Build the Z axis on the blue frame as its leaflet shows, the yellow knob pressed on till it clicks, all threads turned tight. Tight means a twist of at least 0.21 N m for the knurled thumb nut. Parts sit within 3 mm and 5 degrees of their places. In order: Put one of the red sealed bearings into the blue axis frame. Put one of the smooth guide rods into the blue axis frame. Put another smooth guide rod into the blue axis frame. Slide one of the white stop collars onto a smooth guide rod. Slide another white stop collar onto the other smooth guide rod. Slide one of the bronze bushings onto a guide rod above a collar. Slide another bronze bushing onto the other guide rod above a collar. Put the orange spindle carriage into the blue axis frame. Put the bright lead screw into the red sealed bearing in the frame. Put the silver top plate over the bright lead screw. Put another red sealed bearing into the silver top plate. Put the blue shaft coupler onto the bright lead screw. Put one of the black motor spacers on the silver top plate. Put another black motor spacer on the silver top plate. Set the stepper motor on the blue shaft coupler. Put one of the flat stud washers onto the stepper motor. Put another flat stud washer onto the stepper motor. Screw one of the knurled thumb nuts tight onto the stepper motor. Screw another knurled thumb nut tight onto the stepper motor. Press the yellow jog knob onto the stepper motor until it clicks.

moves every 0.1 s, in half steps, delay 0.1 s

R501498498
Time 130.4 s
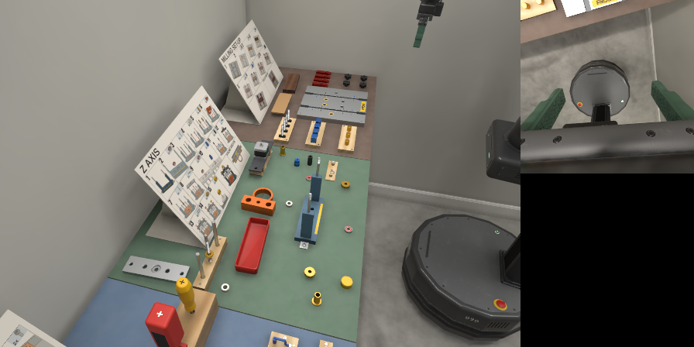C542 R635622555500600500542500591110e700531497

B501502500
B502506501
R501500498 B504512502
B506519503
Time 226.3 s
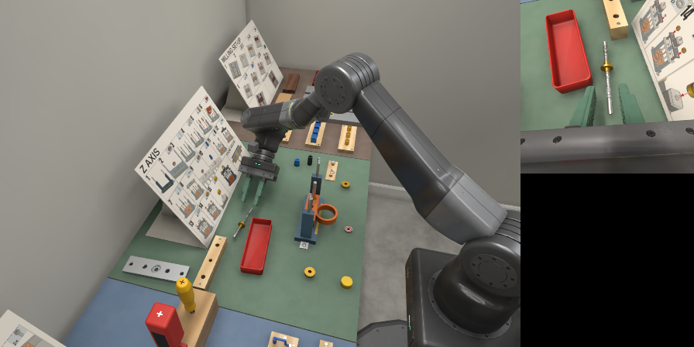C542 R488691430470564429408500539028e543587416

R500532500
R502536501
R503526499
R501512498
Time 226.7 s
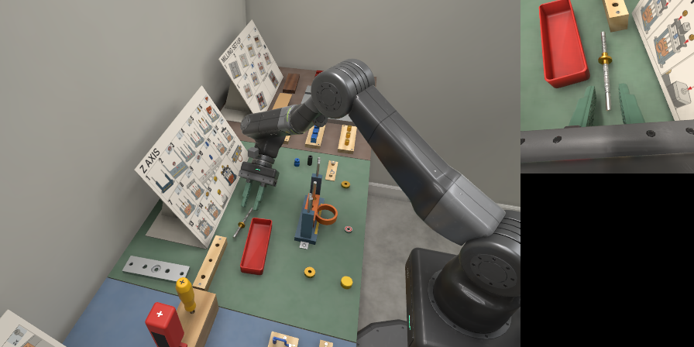C542 R488697430471564429408501539028e541591417

R501504498
R501506498
hold
hold
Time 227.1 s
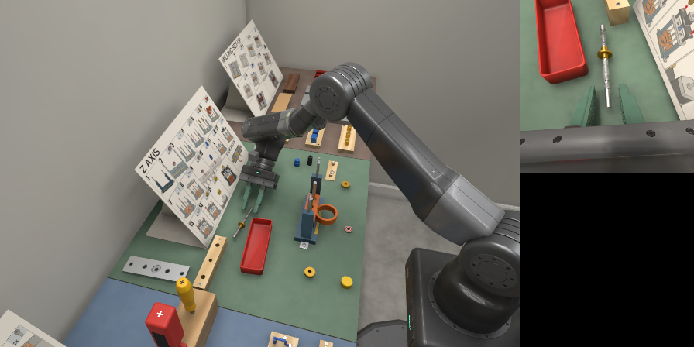C542 R488700430470564429408500539028e541593418

hold
R502498496500498500472
hold
R501498498
hold
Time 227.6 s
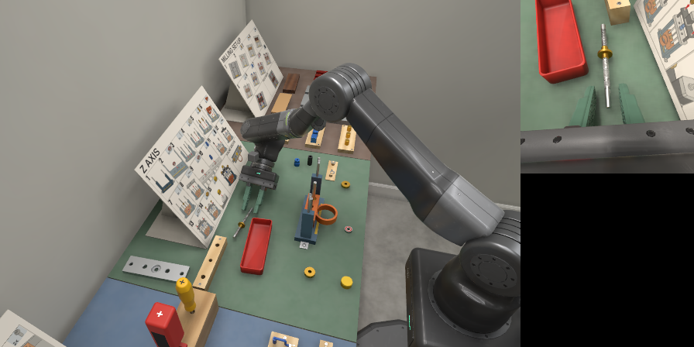C542 R488700430471564429408501538028e541593418

hold
hold
hold
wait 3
R503470497503502499500
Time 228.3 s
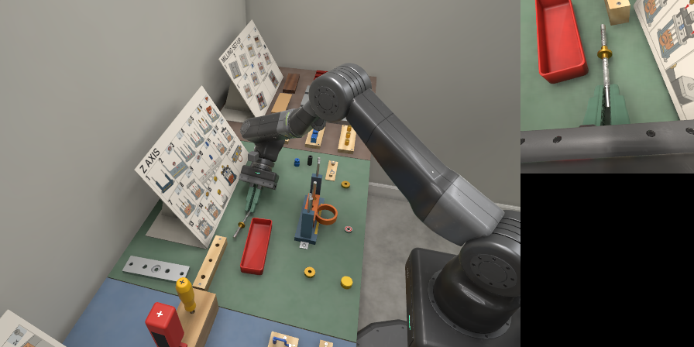C542 R488700430471564429408501538007e541593418

R508434497508506497500
R528392494521516491500
R551368493533526483500
R571356491542534476500
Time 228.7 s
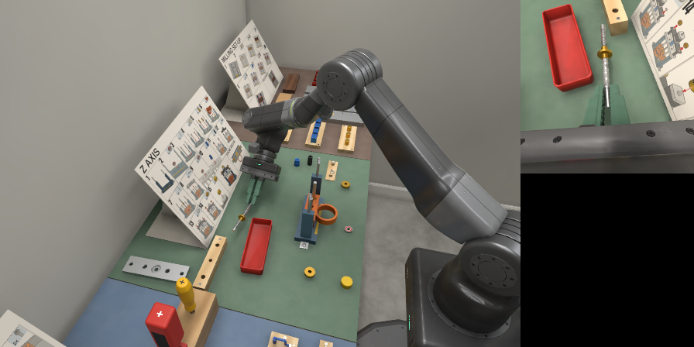C542 R490688430469570435410501544007e545579412

R583360487545538469500
R590366481547542459500
R594372478548546453500
R592388476546548448500
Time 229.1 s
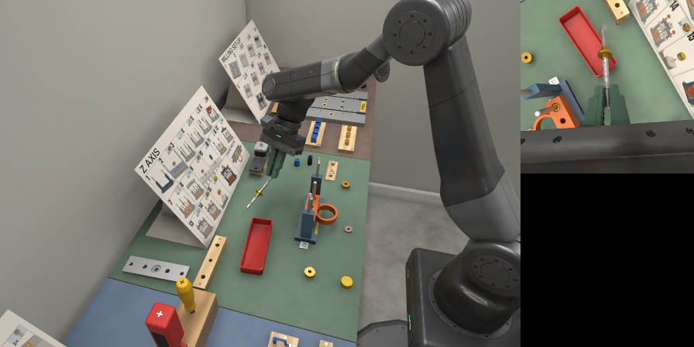C542 R507658427474592470426501567007e566546386

R588404476544548442500
R579430483538550436500
R570454488532550433500
R554492494525548435500
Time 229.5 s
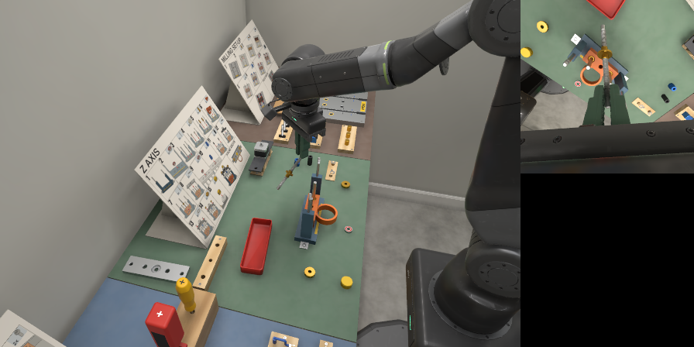C542 R525638423510599504455501589007e579535365

R539526499520546437500
R519560501512542440500
R501582503507536447500
R491582501504526460500
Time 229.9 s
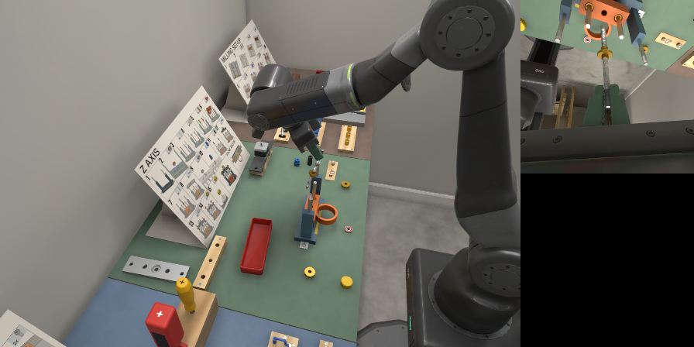C542 R534642422554584507487500599007e562542370

R489568500501518477500
R496538498500508489500
R501514498
hold
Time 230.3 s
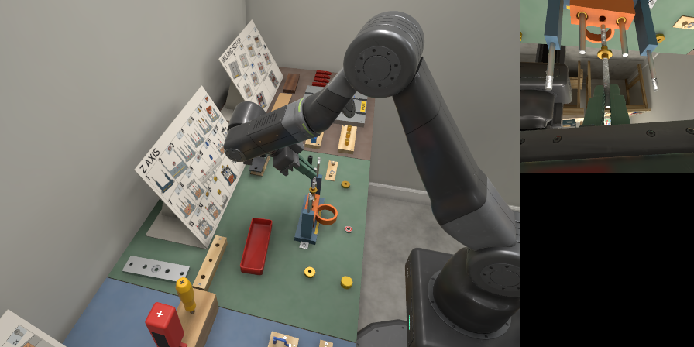C542 R532656423571570499501500600007e545556378

hold
R500504500
R500508500
R500514500500502500500
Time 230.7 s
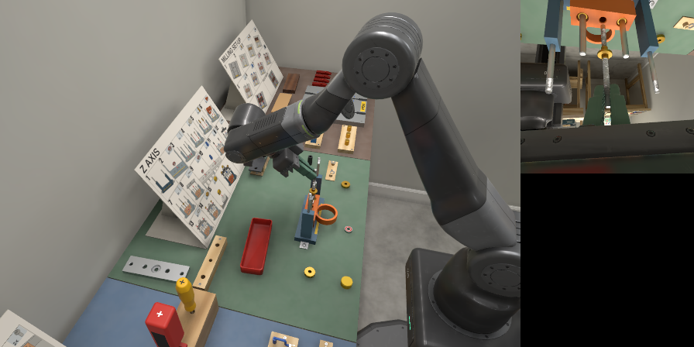C542 R532657422571570499501500600007e545556379

R501520498
R501538498
R501554498
R501552498
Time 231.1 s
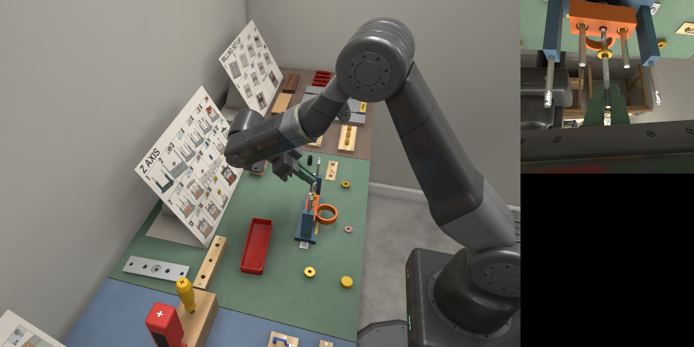C542 R532662423571570498502500600007e542559380

R503538499
R503522499
R503512499
R501504498
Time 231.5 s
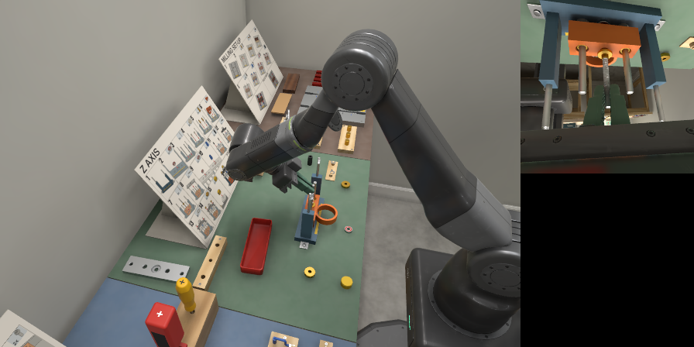C542 R532671423571570499502500600007e538563382

R501500498
hold
hold
R501500498502500501510
R501500498502500501509
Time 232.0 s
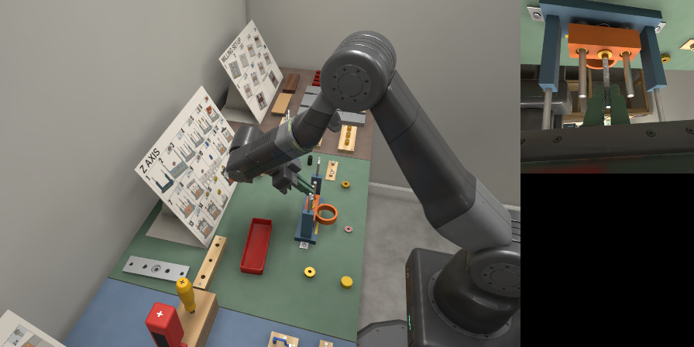C542 R532672423571570499502500600007e538564382

R503500499499500502500
hold
hold
R501498498
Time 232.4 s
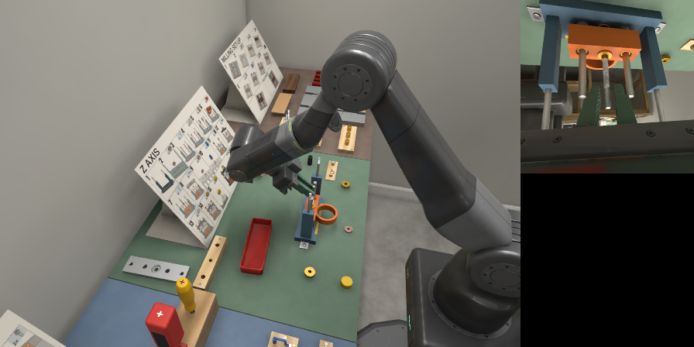C542 R532672423571571499502500600017e538563382

hold
hold
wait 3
R483480499
R460462496
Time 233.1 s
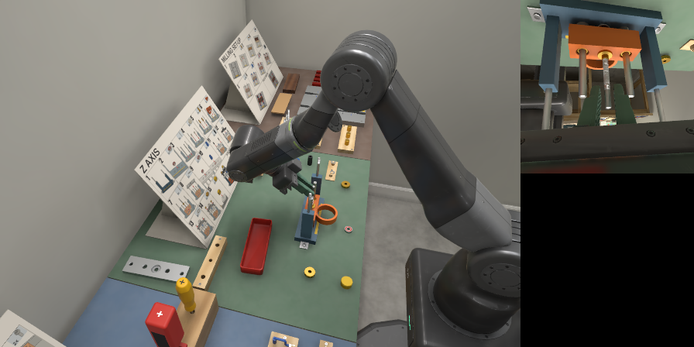C542 R532671423571570498502500600016e538563382

R436460486500500504500
R421468476500502511500
R408474466500504515500
R401480461501506518500
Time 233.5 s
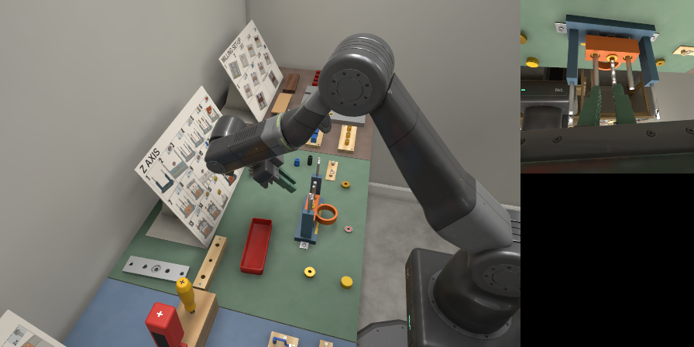C542 R517664419567574498503500600016e537563379

R399484456500506520500
R399488456502506520500
R399492456502506522500
R399498456501506524500
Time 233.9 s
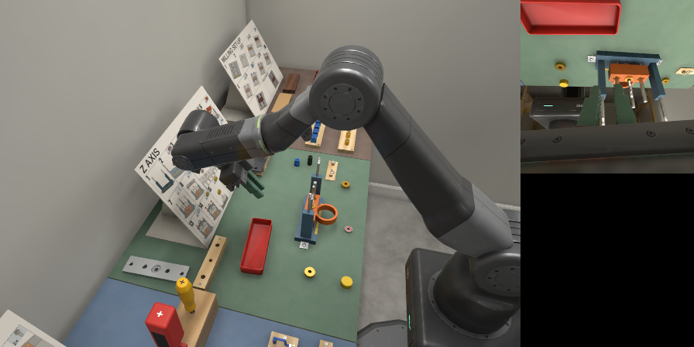C542 R495661410556583497507499600016e532566373

R399500456501506524500
R400504454503506525500
R400506454503506525500
R402510455503506525500
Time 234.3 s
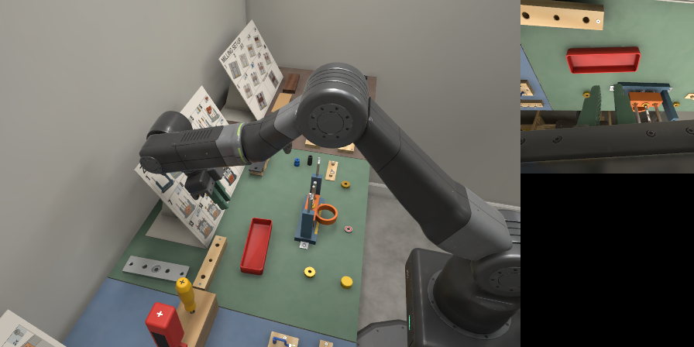C542 R473661401541591496511500599016e527570368

R401516457503506525500
R401522457503508525500
R404530455503508525500
R406538456503506525500
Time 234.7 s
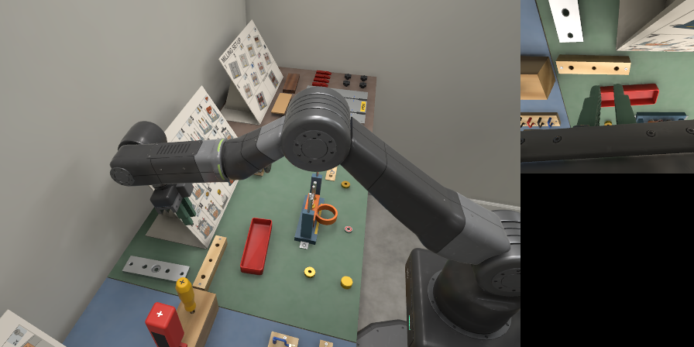C542 R451665392525597496516500599016e520577363

R411550459503506523500
R418562463504506521500
R432576470505504519500
R446584478503504519500
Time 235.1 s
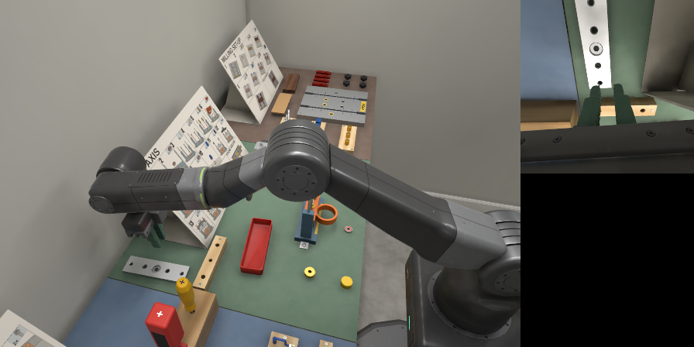C542 R433676383510600498520500598016e513589358

R469578487503504514500
R487564495502502510500
R498538499501500507500
hold
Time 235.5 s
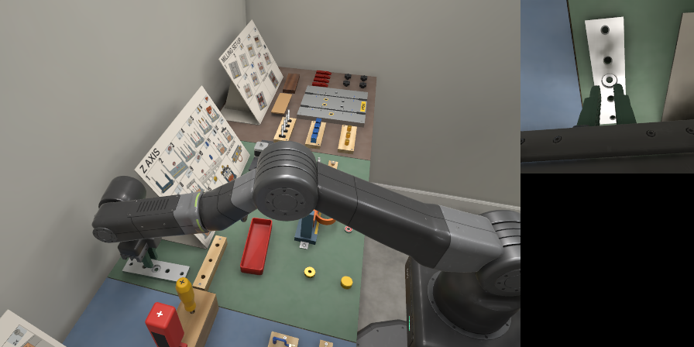C542 R427691380501600500522500598016e509598356

hold
hold
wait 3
R503498503
hold
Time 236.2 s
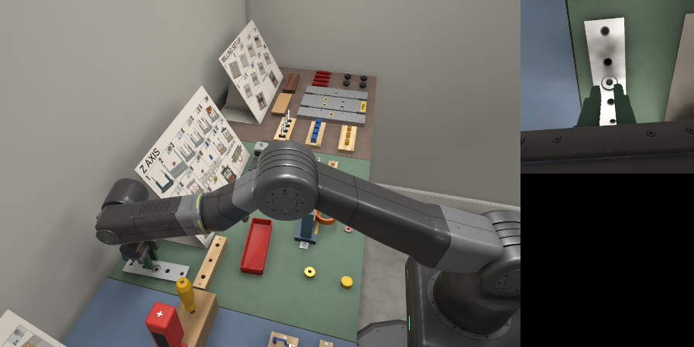C542 R427692380500600500522500598016e509598356

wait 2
R502498501500500500540
R502498501500500500540
R502498501500500500540
R503498499500500500540
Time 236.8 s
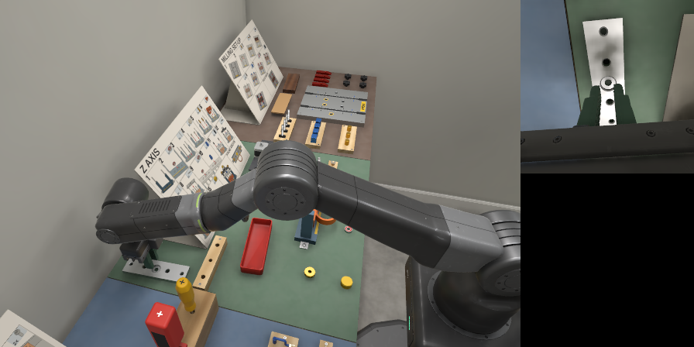C542 R427692381500600500522500598019e509598356

R503498499500500500536
hold
hold
hold
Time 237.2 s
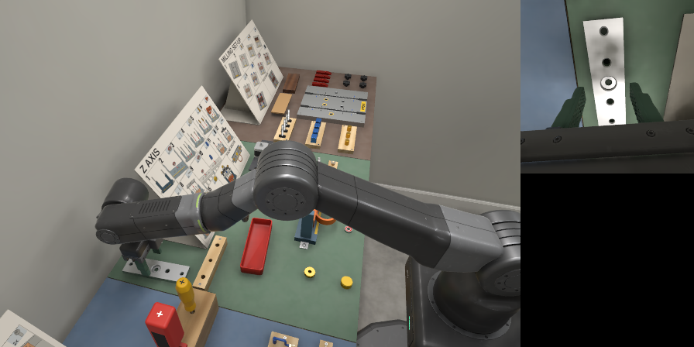C542 R427692381500600500522500598056e509598356

hold
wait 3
R504510502
R506524502
R506536502
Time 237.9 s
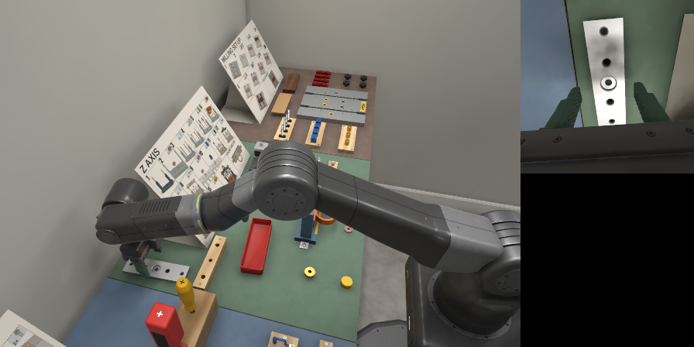C542 R427692381500600500521500598066e509598356

R504538502
R504530502
R502516501
hold
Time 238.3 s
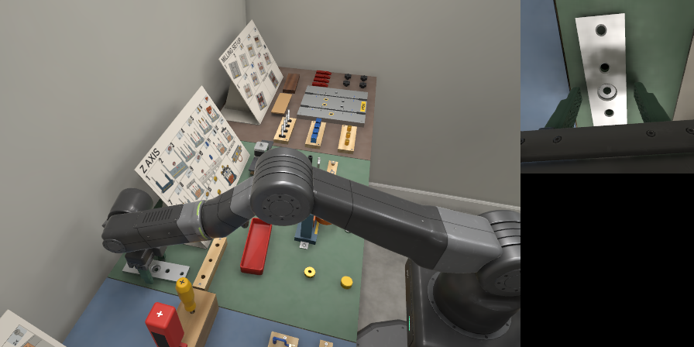C542 R427700381500600500521500598066e508602357

R503500499
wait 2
R502498501500500500460
R502498501500500500460
R502500501500500500460
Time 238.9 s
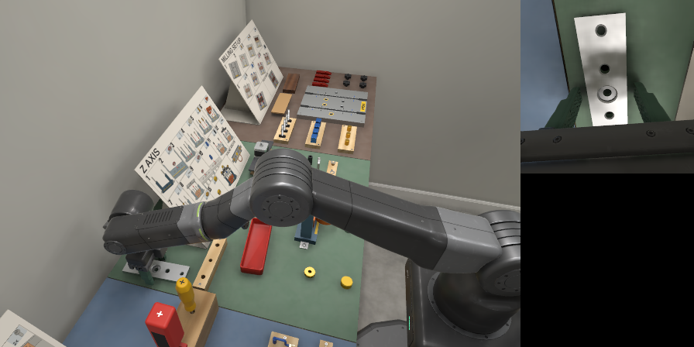C542 R427701381500600500522500598066e507602357

hold
R502498501500500500460
R502498501499500502490
R502498501499500502490
